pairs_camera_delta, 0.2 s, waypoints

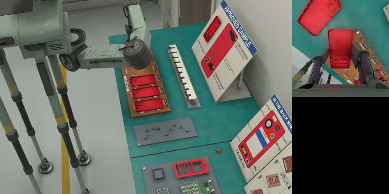R -47 -253 1911, 5 72 70, 86 33 -40, 64. Base. Camera 1203, -5 -72 -70

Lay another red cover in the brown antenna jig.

position x=+0 y=+7 z=-7 rotation rx=+0.5 ry=+6.8 rz=+6.6 grip=-10 | base forward=+0 left=+0 turn_left=+0.0
